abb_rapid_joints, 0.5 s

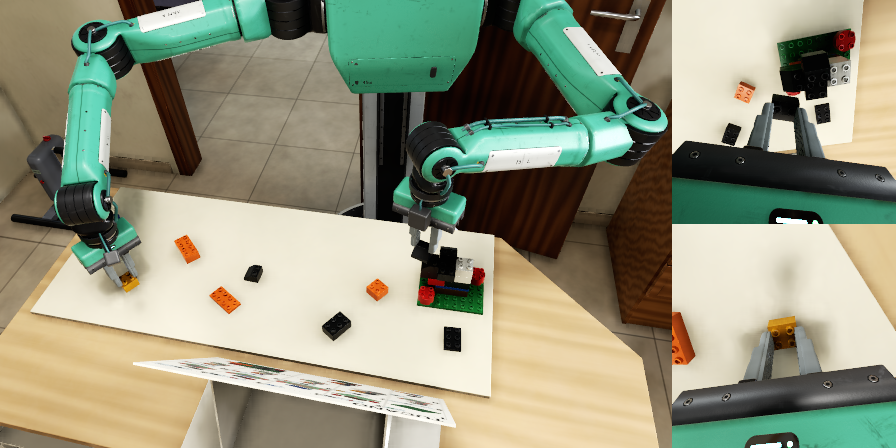R joints 78 75 -94 84 -91 73 -36, 553 -587 42, 1 1 -100, 72 -69 0, 25. L joints 79 19 -77 95 80 -101 43, 576 19 167, 0 1 -100, 51 86 1, 24. Torso joints 662. Base. Camera 1188 -89 877, -68 -5 -73, -3 100 -5
T_ROB_R: MoveAbsJ [78.4,74.5,-94.3,84.4,-91.4,73.5,-36.2], vmax, fine, tool0;
T_ROB_R: g_MoveTo 24.6;
T_ROB_L: MoveAbsJ [79.2,19.3,-76.7,94.7,80.2,-100.5,42.8], vmax, fine, tool0;
T_ROB_L: g_MoveTo 24.3;
Set_torso [661.6];
Set_base [0.0,0.0,0.0];

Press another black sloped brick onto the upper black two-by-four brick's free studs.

T_ROB_R: MoveAbsJ [78.3,74.5,-94.3,84.3,-91.3,73.4,-36.4], vmax, fine, tool0;
T_ROB_R: g_MoveTo 0.0;
T_ROB_L: MoveAbsJ [77.6,24.8,-77.3,95.2,79.5,-98.2,57.6], vmax, fine, tool0;
T_ROB_L: g_MoveTo 0.0;
Set_base [0.0,0.1,0.0];
